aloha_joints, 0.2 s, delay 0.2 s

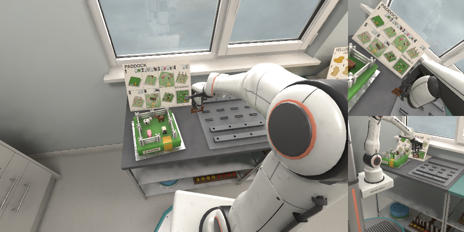R joints -9 6 121 11 17 -28, 614 124 147, 5 -4 -100, 95 32 4, 0, tips 21 53 177, 34 73 178, 9 75 178, -14 59 81, -31 58 74. Torso joints 501. Base. Camera 18 168 744, 64 9 -76, 14 -99 0
[-0.164, 0.101, 2.115, 0.186, 0.288, -0.481, 0.00, 0.021, 0.053, 0.177, 0.034, 0.073, 0.178, 0.009, 0.075, 0.178, -0.014, 0.059, 0.081, -0.031, 0.058, 0.074, 0.501, 0.000, 0.000, 0.000]

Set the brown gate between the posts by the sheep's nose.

[-0.363, -0.096, 2.272, -0.346, 0.316, 0.120, 0.00, 0.022, 0.063, 0.174, 0.033, 0.067, 0.176, 0.008, 0.071, 0.176, -0.014, 0.061, 0.080, -0.031, 0.059, 0.073, 0.501, 0.000, 0.000, 0.000]
